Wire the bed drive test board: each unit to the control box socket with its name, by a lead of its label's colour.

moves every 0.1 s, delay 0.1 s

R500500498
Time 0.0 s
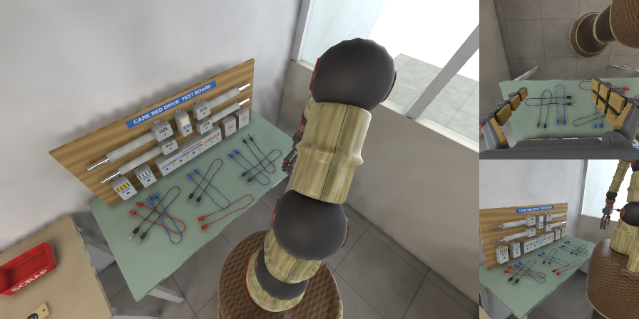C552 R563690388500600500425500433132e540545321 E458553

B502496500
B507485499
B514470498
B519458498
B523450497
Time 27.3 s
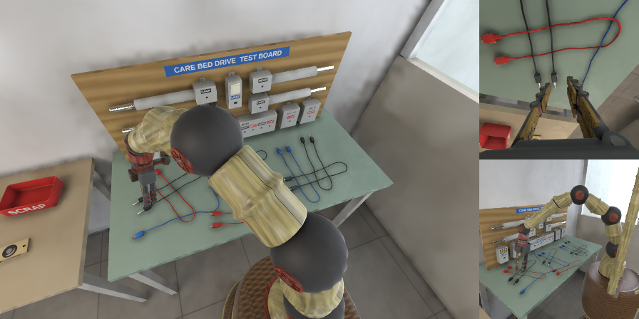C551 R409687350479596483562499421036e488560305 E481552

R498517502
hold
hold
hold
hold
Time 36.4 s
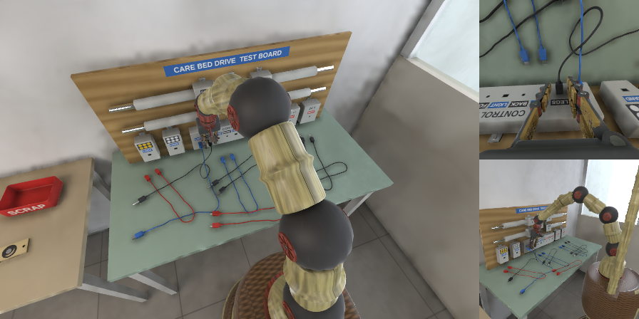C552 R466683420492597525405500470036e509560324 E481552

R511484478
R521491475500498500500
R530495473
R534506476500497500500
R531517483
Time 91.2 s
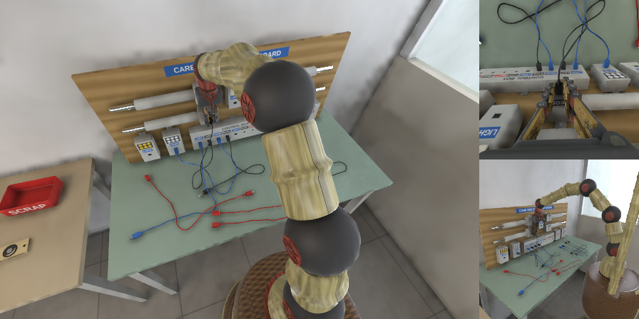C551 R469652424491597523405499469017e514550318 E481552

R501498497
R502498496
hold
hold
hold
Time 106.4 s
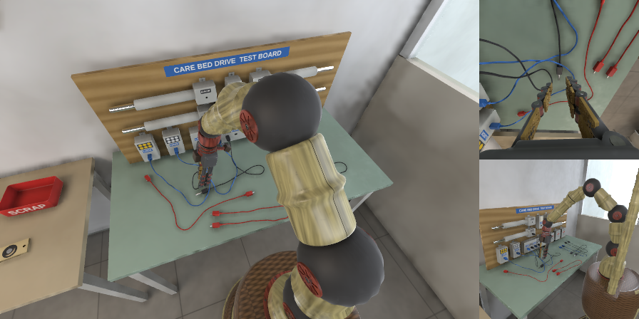C551 R460686368477597489541500409028e514549308 E481552

R492524495
R498525498
R500525499
R502525500
R505522501
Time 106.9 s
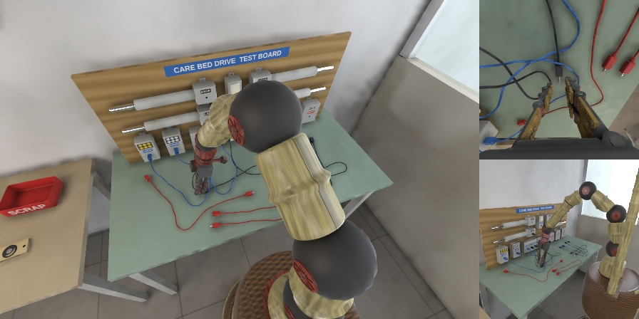C551 R456698367476597491535500406028e509554311 E481552

R509517503
R513510504
R516504505
R516502505
R515503505
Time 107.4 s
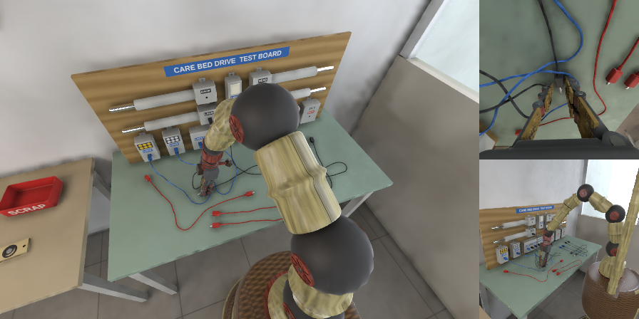C551 R462704369475596491535500406028e509557315 E481552

R510503503
hold
hold
hold
R502500500
R504501501500496500500
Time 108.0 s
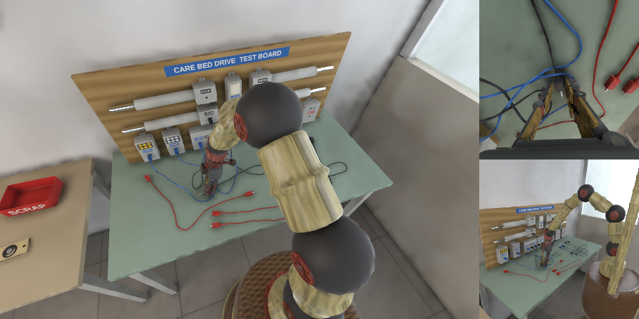C551 R465705370475597491535500406028e511558316 E481552

R505501501500492500500
R505501501500490500500
R505501501500491500500
hold
hold
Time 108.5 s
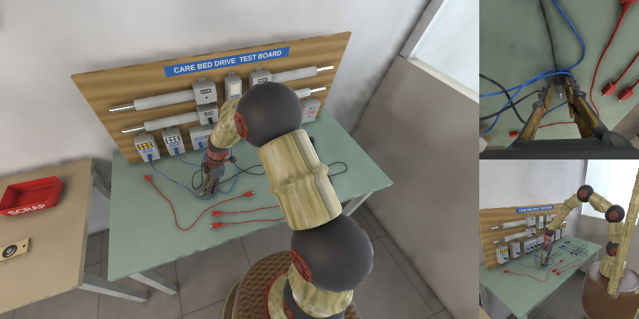C551 R466705371477597488546500411028e512558318 E481552

hold
R501501499500500500472
hold
hold
hold
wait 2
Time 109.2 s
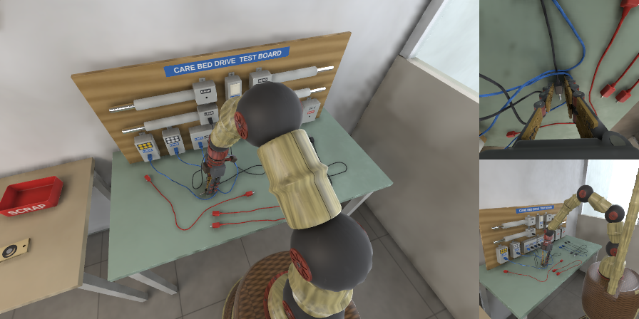C551 R467705371477597488547500412021e512559318 E481552

hold
hold
hold
hold
hold
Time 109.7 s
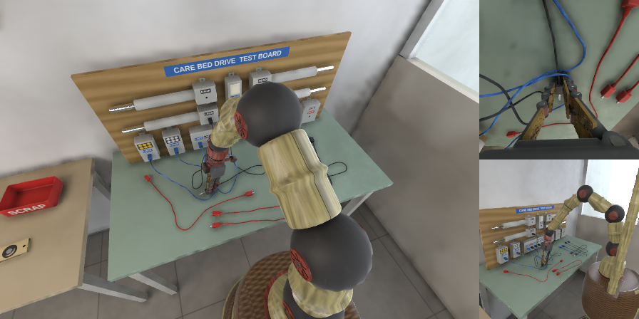C551 R467705371477597488547500412017e512559318 E481552

hold
R507486501500501500500
R513471500500503500500
R517460490500509500500
R517461477500516500500
R517461467500521500500
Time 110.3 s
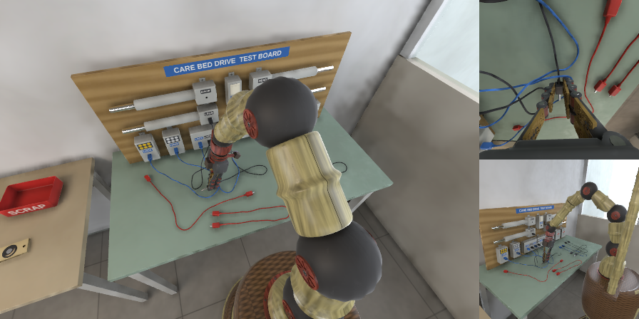C551 R471695370476596489542500409017e516552311 E481552

R517460464499525500500
R518457469497528499500
R517452481497531499500
R513448504498530499500
R510450519499529499500
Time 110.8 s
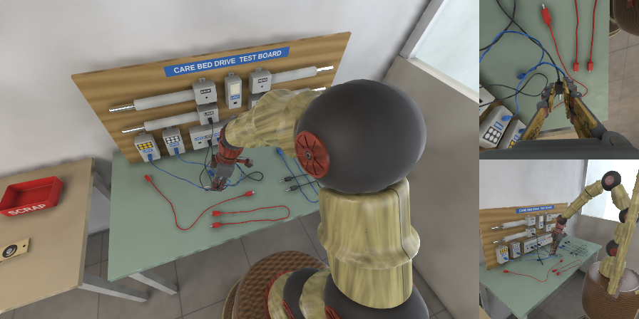C551 R478675357473596500504501400017e529537284 E481552

R507451529499528500500
R506452533500528500500
R503455536500528500500
R500458539501528499500
R496463542501528499500
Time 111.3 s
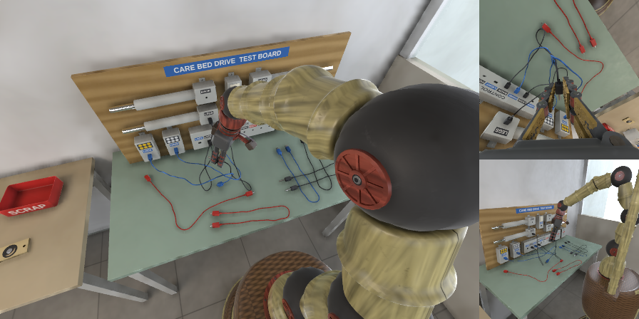C551 R482650368476596512454500411017e533533276 E481552

R493466545500527500500
R491469547500527501500
R490470548501527500500
R489474546501525500500
R488478544501522500500
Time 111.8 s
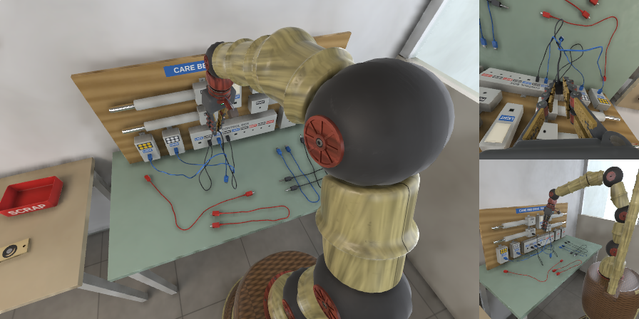C551 R478630393486597521415500447017e528534287 E481552

R489488540501516500500
R491497533501509500500
R495502519501504501500
hold
hold
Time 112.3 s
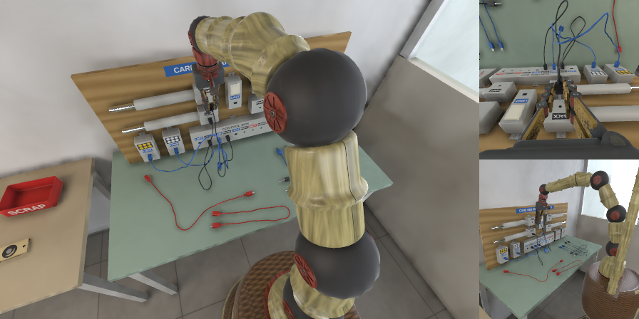C551 R473624412492597524405500469017e521538301 E481552

hold
hold
hold
hold
hold
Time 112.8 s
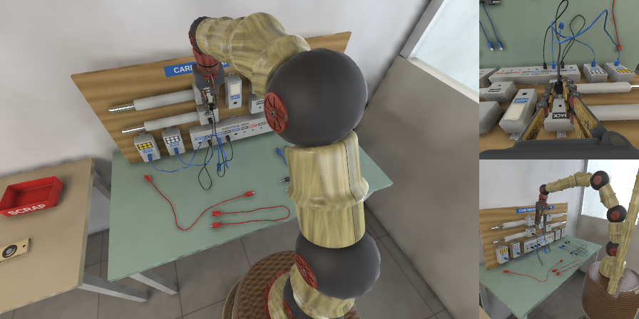C551 R473624412492597525405500469017e521538301 E481552

hold
R499501505505500502500
R497502511510500503500
R497502512509500503500
R497501511
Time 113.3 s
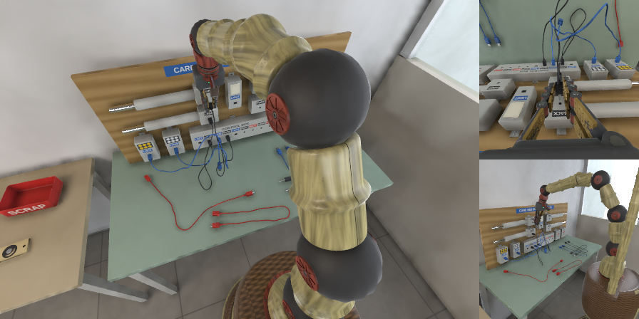C551 R472625414490595530405500469017e521538299 E481552

R497501513
R496501515501500500500
R495500516
R495500516
R495500517
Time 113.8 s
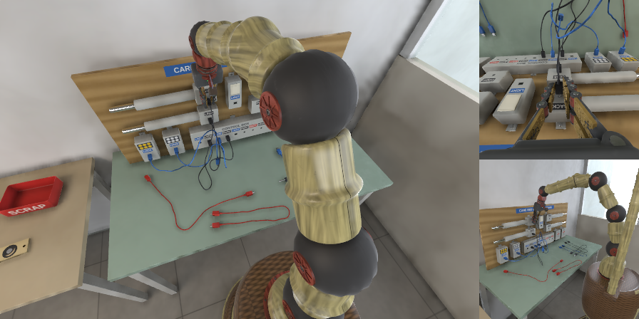C551 R470625421489593534405500469017e519540304 E481552

R494500520
R496500515
R496500513
R498500508
R500500502
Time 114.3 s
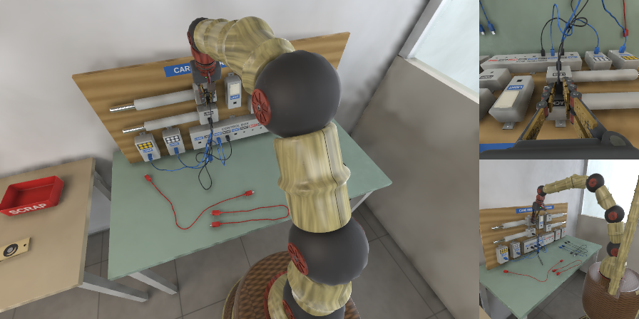C551 R469625425489594532405500469017e517542310 E481552

R500500501
R500500501
hold
hold
hold
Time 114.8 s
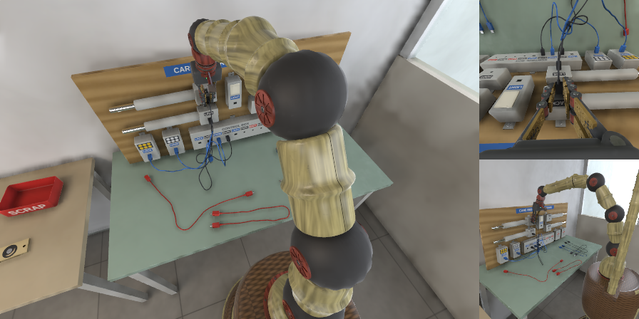C551 R469625423489594533405500468017e518541307 E481552

R499500506
R497500510
R496500515
R495500518
hold
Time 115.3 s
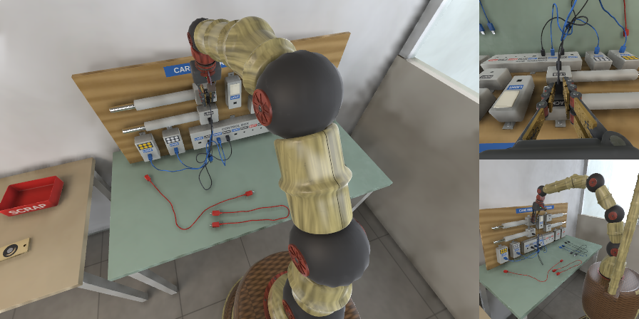C551 R469625425489594532405500468017e517542310 E481552

hold
R497500510
R499500503
R500500502
R500500502
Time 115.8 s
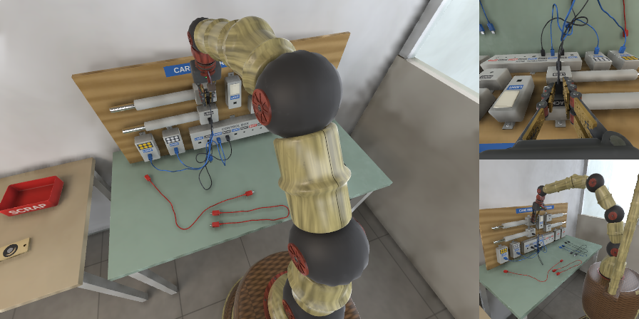C551 R469625424489594532405500468017e518542308 E481552

hold
hold
hold
R498500508
R496500513
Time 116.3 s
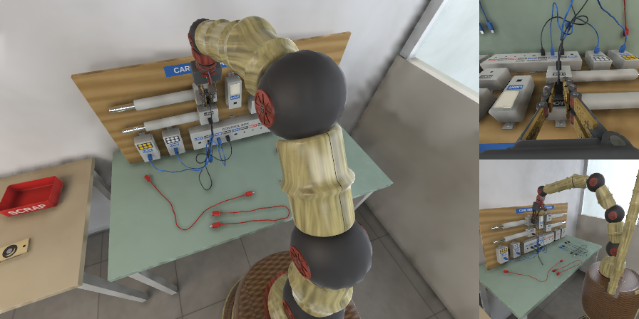C551 R469625424489594533405500468017e518541307 E481552

R495500517
R493500521
R493500522
R494500520
R496501512
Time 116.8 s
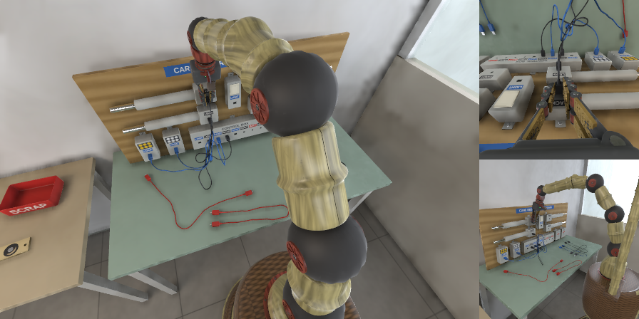C551 R468625426489594531405500468017e516543312 E481552

R499501504
R500501502
hold
hold
hold
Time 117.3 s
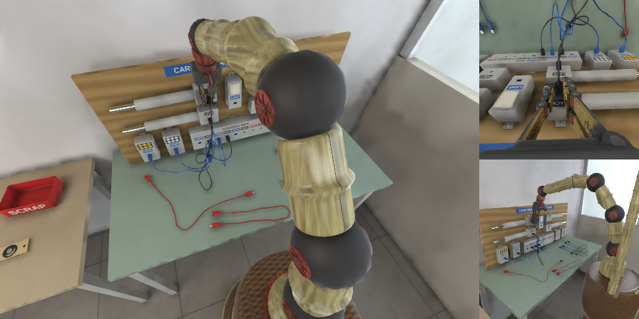C551 R469625424489594533405500468017e518541307 E481552

hold
R498500509
R496500514
R494500519
R493500523
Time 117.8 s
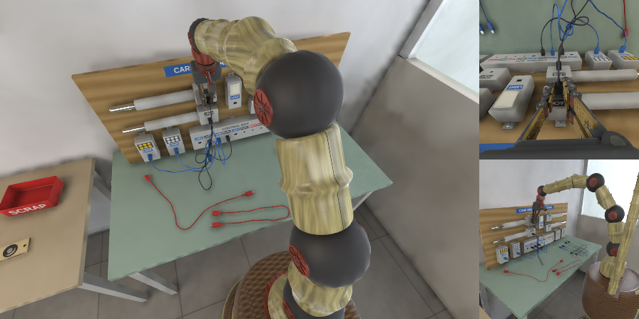C551 R469625425489594532405500468017e518542309 E481552

R493501523
R493501522
R499504504500500500500 B500500500
hold
hold
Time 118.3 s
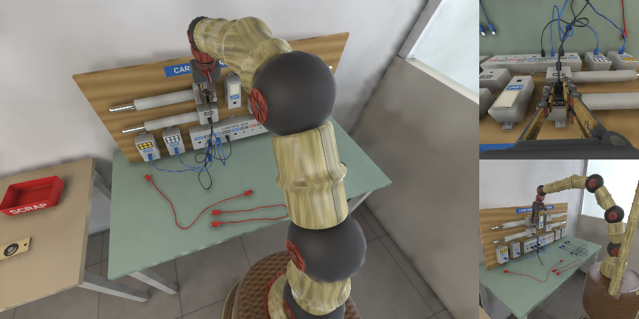C551 R468625426489595530405500468017e517543312 E481552

hold
hold
R499503504
R500503503
R500503502500500500510
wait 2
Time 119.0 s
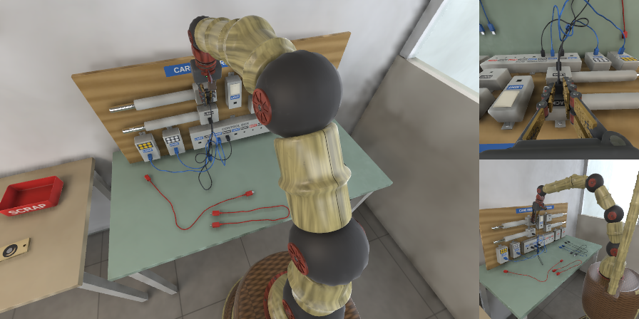C551 R469625424489595531405500467017e518542309 E481552

hold
hold
hold
R500503502
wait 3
R499502502500501500500
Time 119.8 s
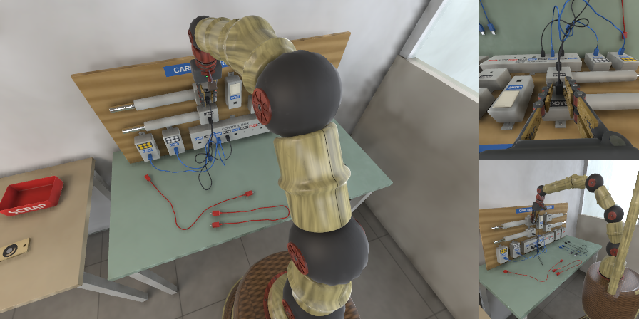C551 R469625424489595530406499467026e518542309 E481552

hold
R500502502
hold
hold
R501502497
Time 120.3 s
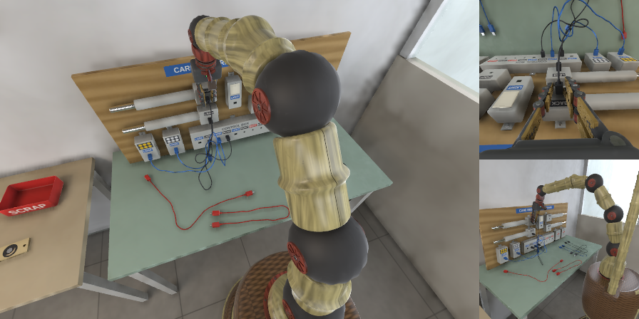C551 R469625424489595529405499467027e518542309 E481552

R502502494501501500473
R503502493
hold
hold
hold
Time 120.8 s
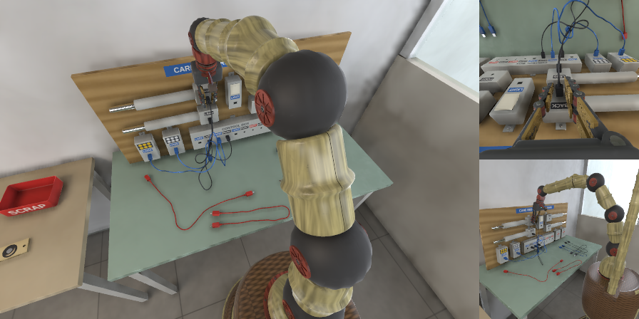C551 R470625422489595530405500468023e519541307 E481552

hold
hold
hold
hold
hold
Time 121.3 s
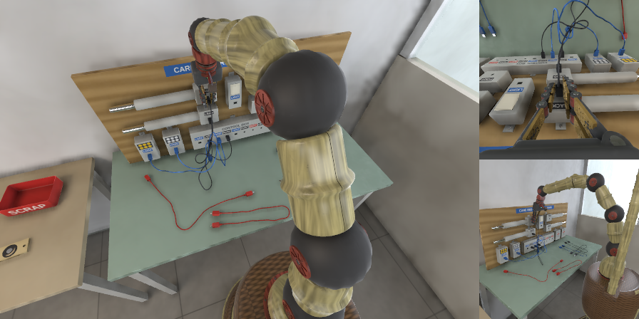C551 R470625422489595530405500468017e519541306 E481552

R499501503
R498500507
R497501511
R496501514
R496501513
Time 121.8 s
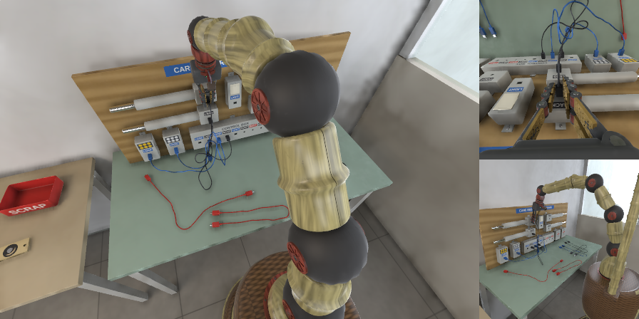C551 R469625424490595529405500468017e517543310 E481552

R497500511
R499500505
R501500499
R502500498
R502500498
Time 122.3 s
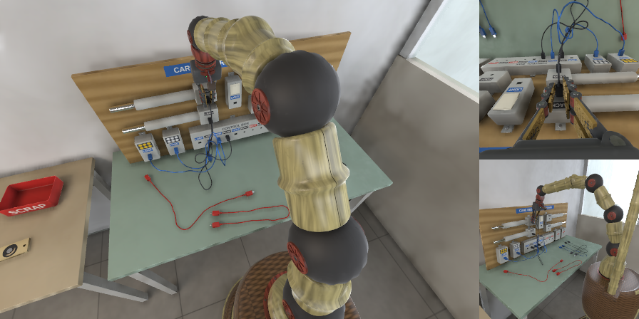C551 R469626423490595528405500468017e518542309 E481552

hold
hold
hold
R501500499501500500519
hold
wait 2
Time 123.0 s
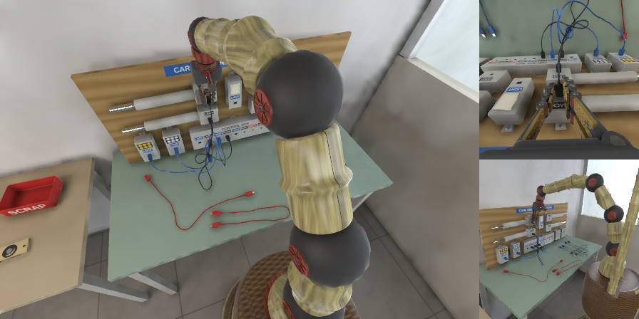C551 R469626422490595530405500468017e518542307 E481552

hold
hold
hold
hold
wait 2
R504487494498499499500
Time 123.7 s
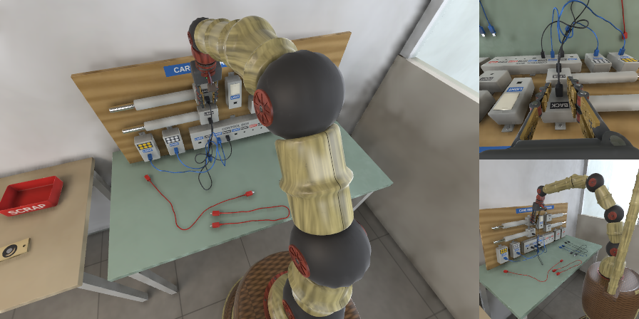C551 R469626422490595530405500468036e518542307 E481552

R508475489496498498494
R517474488498492500500
R526486490501484502500
R537496491505475504500
R543501491507469506500
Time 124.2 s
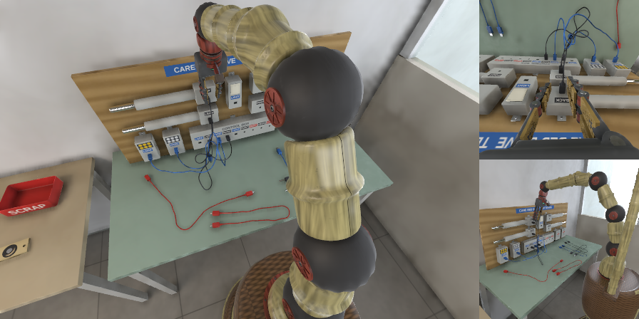C551 R475617418487595527410499457036e523539303 E481552

R543506490507467509500
R537512490507466510500
R530519490506466511500
R524523490505466513500
R519526490504467515500
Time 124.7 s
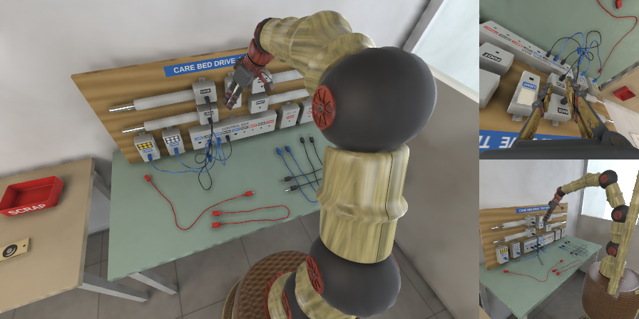C551 R494621414457588522447496415030e535536297 E481552

R515529490503467515500
R513532489503467515500
R512532490503467516500
R511529490502471515500
R510524492502475512500
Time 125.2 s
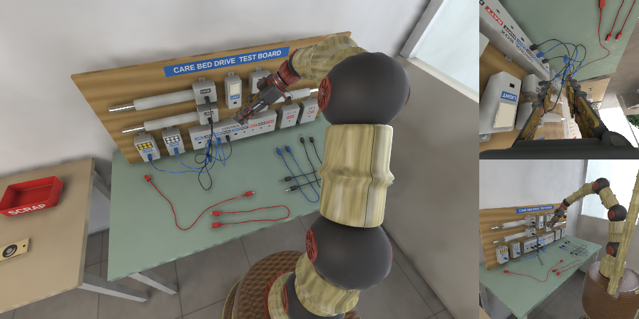C551 R501634409432573498498495400030e543547317 E481552

R507516494502483508500
R504510495501490505500
R501504496500495502500
R500502498
hold
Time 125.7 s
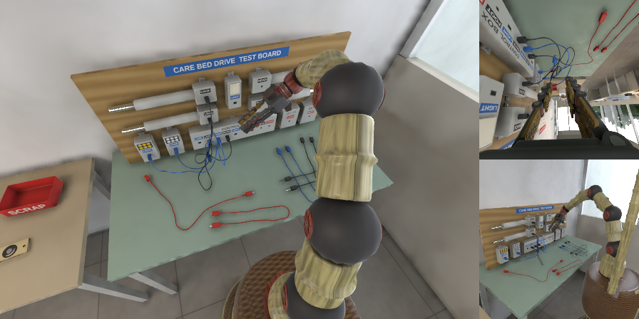C551 R505643406425561475531500405030e546557329 E481552

hold
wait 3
R499500498
R498501498
hold
hold
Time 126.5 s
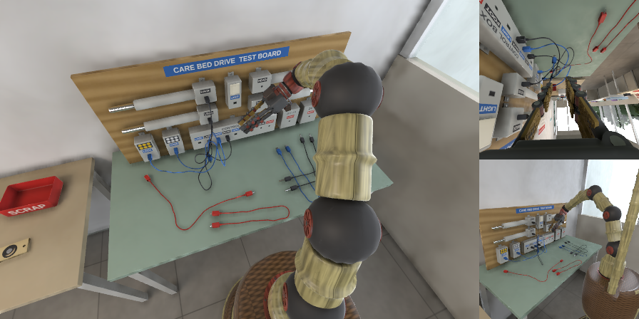C551 R505643406425562475532500405030e546557329 E481552

R500500499
R500500499500501500500
R498498496500506498500
R495496493500513496500
R491493488500521493500
R488492486499528491500
